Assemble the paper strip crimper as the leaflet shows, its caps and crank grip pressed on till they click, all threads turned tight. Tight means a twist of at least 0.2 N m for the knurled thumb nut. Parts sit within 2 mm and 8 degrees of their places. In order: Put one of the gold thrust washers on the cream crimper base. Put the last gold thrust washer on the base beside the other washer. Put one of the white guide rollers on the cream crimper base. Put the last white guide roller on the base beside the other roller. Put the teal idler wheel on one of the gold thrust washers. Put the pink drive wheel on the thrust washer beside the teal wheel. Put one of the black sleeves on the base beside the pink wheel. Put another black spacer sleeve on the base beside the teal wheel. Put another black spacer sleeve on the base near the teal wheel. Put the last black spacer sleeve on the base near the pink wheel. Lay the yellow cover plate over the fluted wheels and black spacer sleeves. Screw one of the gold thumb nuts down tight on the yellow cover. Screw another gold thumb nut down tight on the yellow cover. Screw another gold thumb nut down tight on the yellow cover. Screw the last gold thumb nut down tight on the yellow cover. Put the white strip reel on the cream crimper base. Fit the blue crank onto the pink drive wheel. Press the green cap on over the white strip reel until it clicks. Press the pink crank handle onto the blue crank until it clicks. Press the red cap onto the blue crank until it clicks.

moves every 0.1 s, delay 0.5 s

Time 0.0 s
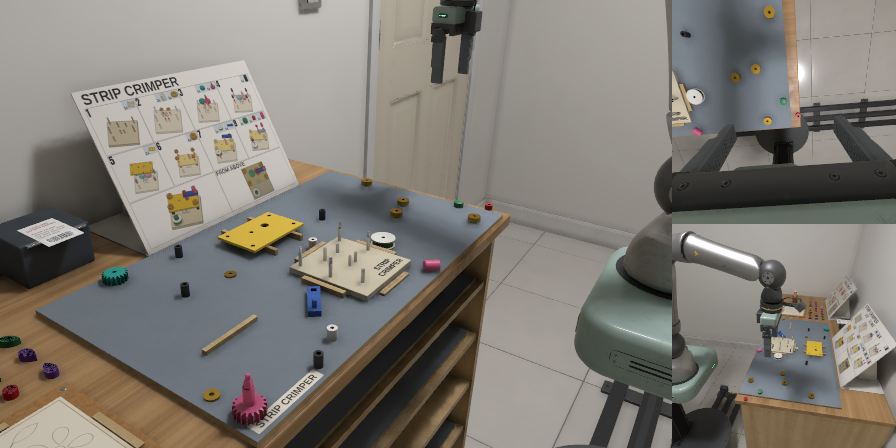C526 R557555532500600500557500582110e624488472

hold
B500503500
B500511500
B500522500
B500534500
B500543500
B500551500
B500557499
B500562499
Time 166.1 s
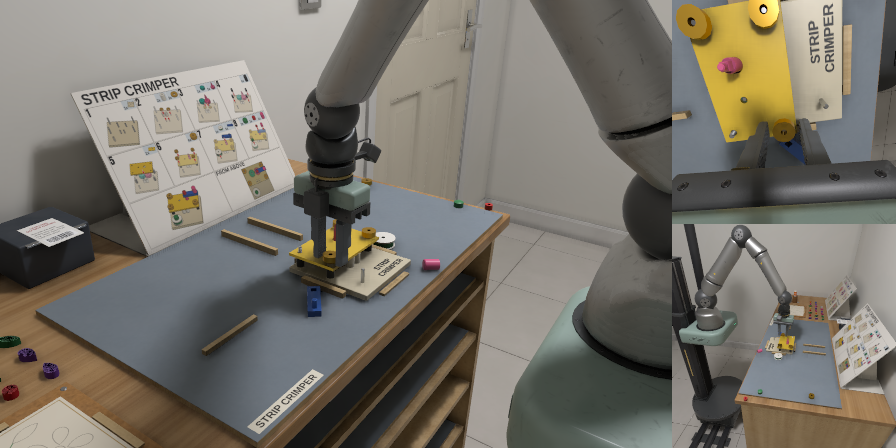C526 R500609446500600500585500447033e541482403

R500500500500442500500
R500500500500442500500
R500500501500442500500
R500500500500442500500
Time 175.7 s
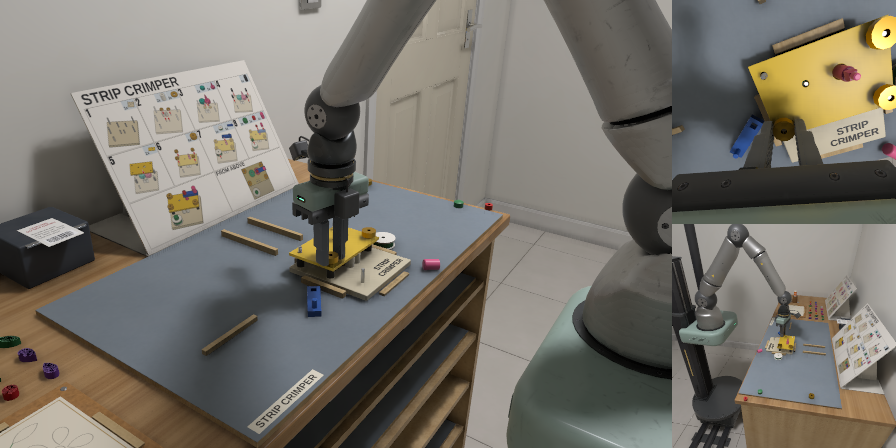C526 R500609446500600500575500566023e547481412

R500500501500558500500
R500500501501558499500
R500500500501555499510
R500500500500534500500
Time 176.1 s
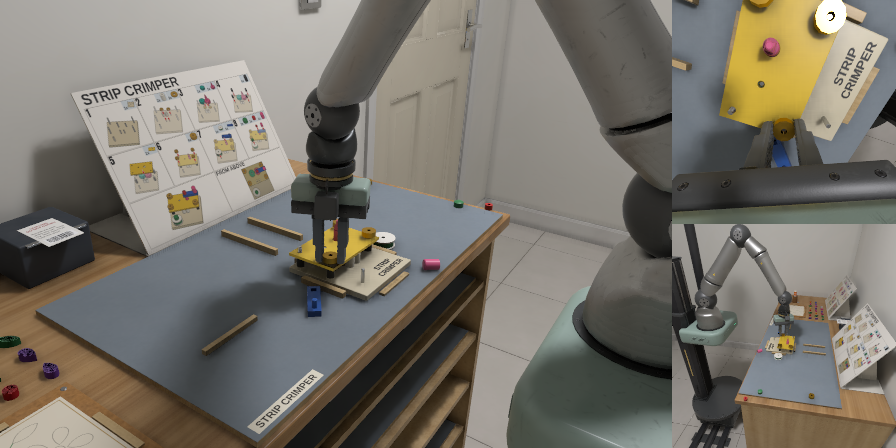C526 R500609446500600500596500472023e543481406

R500501500500507500500
R500500500500477500500
R500500500500454500500
R501500500500445500500
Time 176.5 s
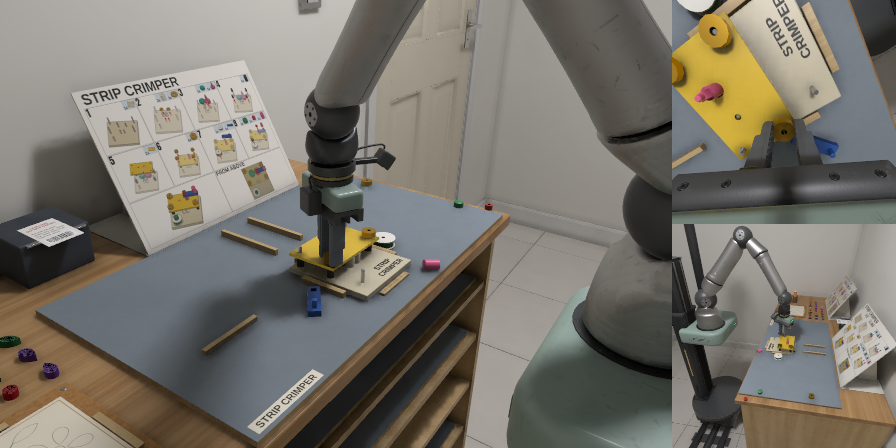C526 R500609446500600500538500408028e538483399

R500500500500444500500
R500500500500444500500
R500500500500444500500
R500500500500444500500
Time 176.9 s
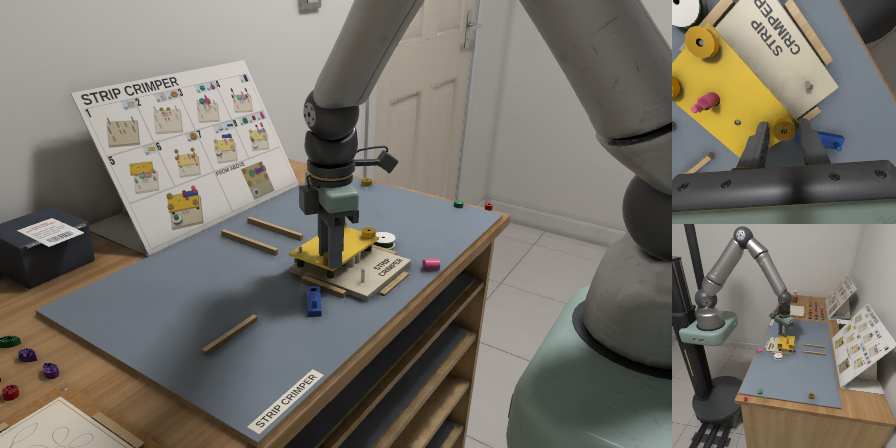C526 R500609446500600500543500410033e537484398

R500500500500444500500
R500500500500445500500
R500500500500444500500
R500500500500444500500
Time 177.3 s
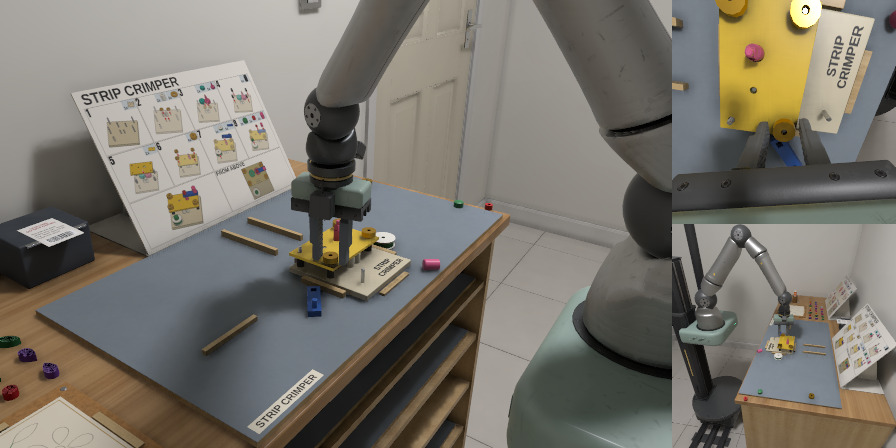C526 R500609446500600500597500474033e542482404

R500500500500444500500
R500500500500444500500
R500500500500445500500
R500500500500444499500
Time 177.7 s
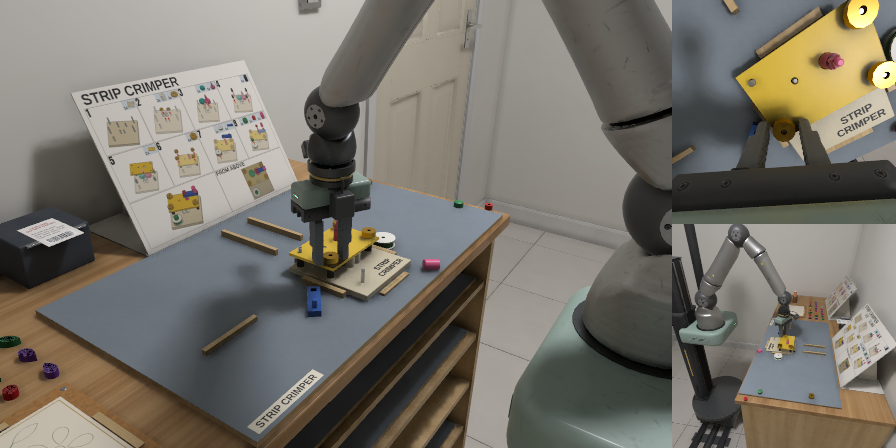C526 R500609446500600501583500556033e546481411

R500500500500444499500
R500500500500444500500
R500500500499444500500
R500500500499444500500
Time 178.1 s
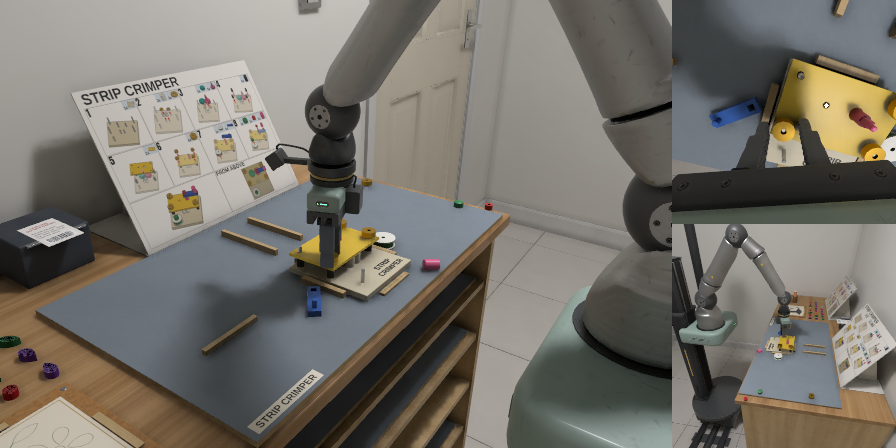C526 R500609446500600500522500598033e550480417

R500500500500444500500
R501500500500444500500
R500500500500444500500
R500500500500445501500
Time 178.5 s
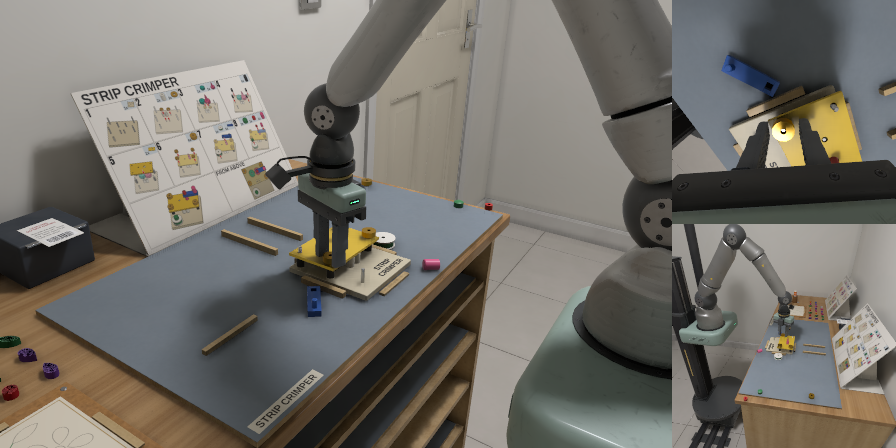C526 R500609446500600500432500573033e554481424

R500501499500449501485
R500500500500468500500
R500500500500489500500
R500500500500498500500
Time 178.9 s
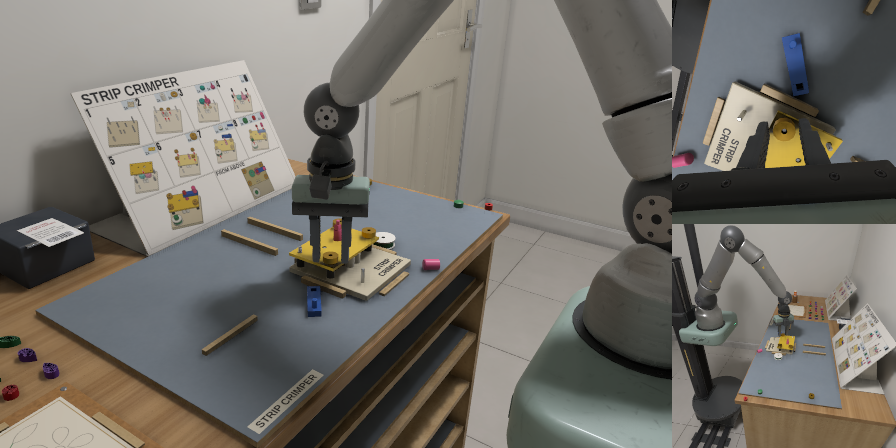C526 R500609446500600500400500496033e558483431

R500500500500500500492
hold
hold
R500500500500524500500
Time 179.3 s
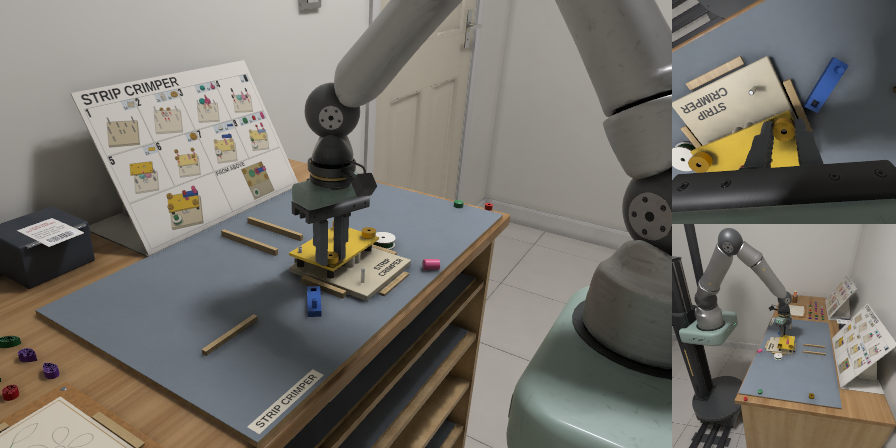C526 R500609446500600500420500440023e562485437

R500500500500548500500
R500500500500555500500
R500500500500555500500
R500500500500556500504
R500500501500556500500
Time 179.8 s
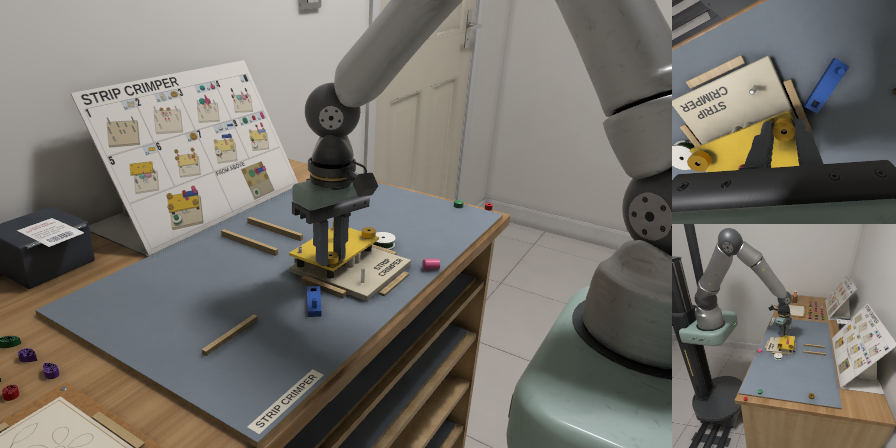C526 R500609446500600500417500444023e562485438

R500500500500556500500
R500500500500556500500
R500500500500555500500
R500500500500555500500
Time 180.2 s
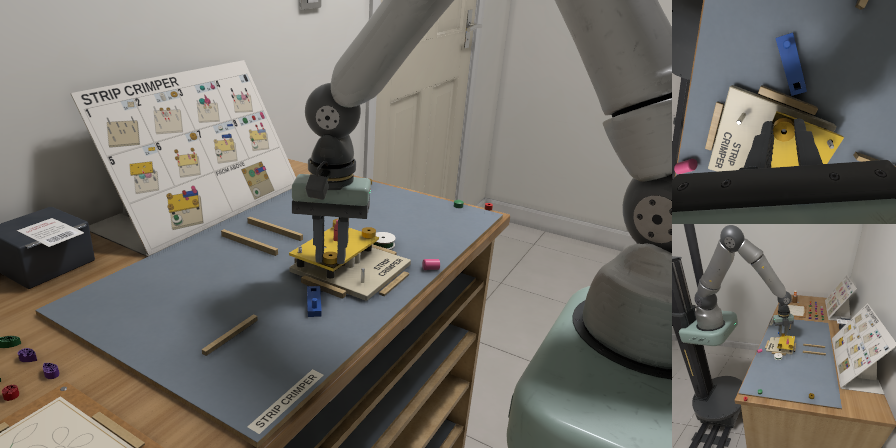C526 R500609446500600500403500524022e558483431

R500500500500556500500
R500500500500556500500
R500500500500556500500
R500500500500556500500
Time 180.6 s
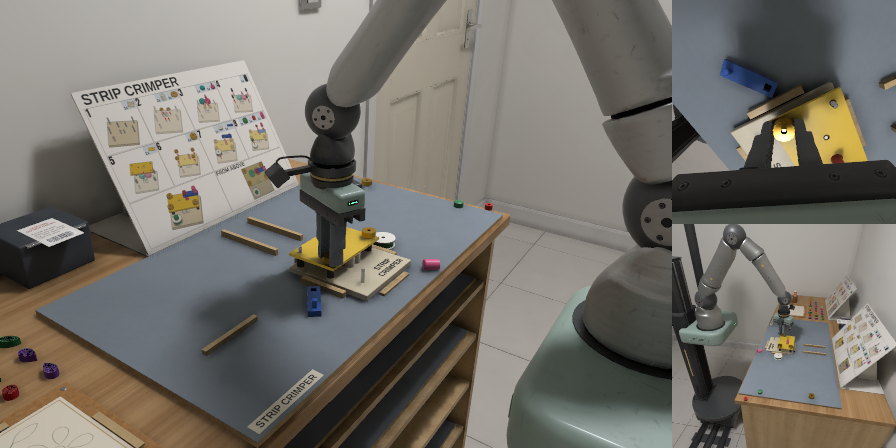C526 R500609446500600500446500584022e554481424

R500500500500555500500
R500500500500556500500
R500500500500556500500
R500500500500555500500
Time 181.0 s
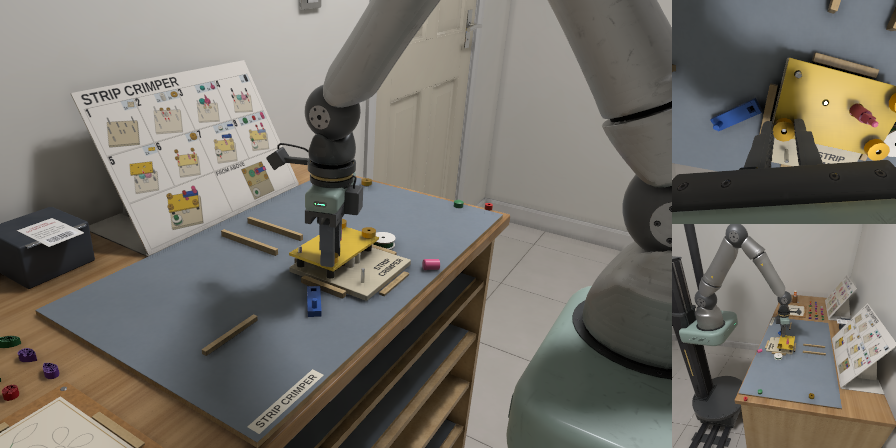C526 R500609446500600500538500593022e550481417

R500500500500555500500
R500500500500556500500
R500500500500556500500
R500500500500556500500
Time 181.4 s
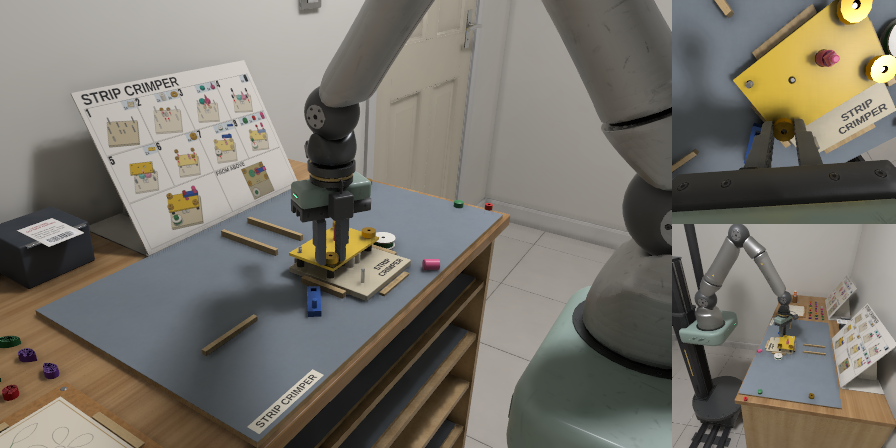C526 R500609446500600500591500542022e546481411

R500500500500556500500
R500500500500554500500
R500500500500498500500
R500500500500475500490
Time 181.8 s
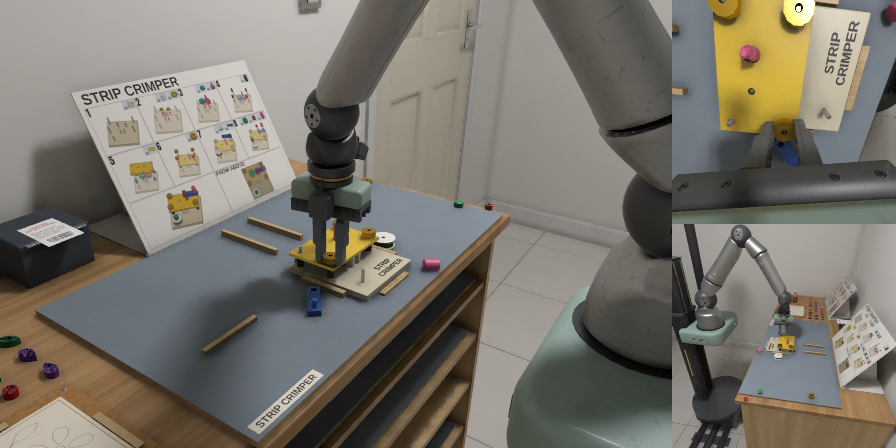C526 R500609446500600500587500450022e541482404

hold
hold
R500500500500500500504
R500500500500500500510
